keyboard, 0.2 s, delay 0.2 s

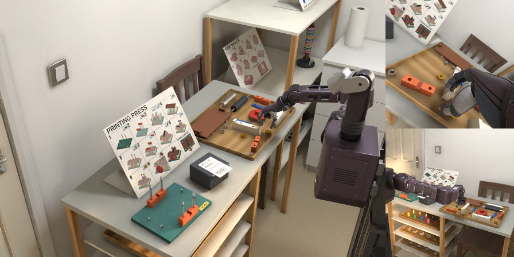R 333 1064 1649, -8 99 -12, -85 -1 53, 35, tips 13 16 104, 20 63 106, 5 63 105, -8 33 55, -18 33 50. Base. Camera 1153, 0 55 84, 100 0 0

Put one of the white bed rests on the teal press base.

> d22 r2 w41 i2 l1
